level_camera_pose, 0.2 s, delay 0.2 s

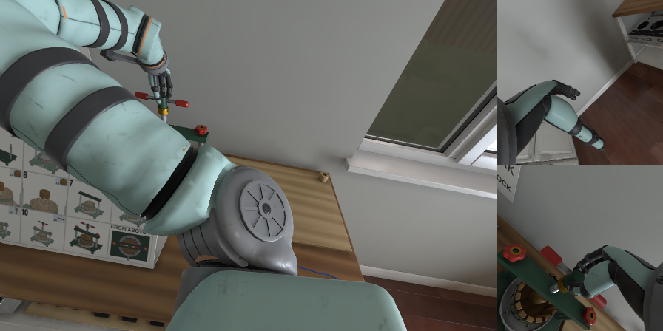R -205 267 590, -2 100 3, 10 -3 99, 19, tips 13 23 104, 19 54 105, 3 54 105. L -351 273 -453, 0 100 0, 100 0 -9, 81, tips 13 10 103, 18 -89 104, 3 -89 105. Base. Head -85 38. Camera 1345, 10 62 78, 99 -16 0
R449567397498600503510497599019t500500500i500500500m500500500 L412568137500600500600500491081t500500500i500500500m500500500 B500500500 E500500

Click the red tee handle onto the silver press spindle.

R449568397498600503510497599002t505536482i498476489m501487495
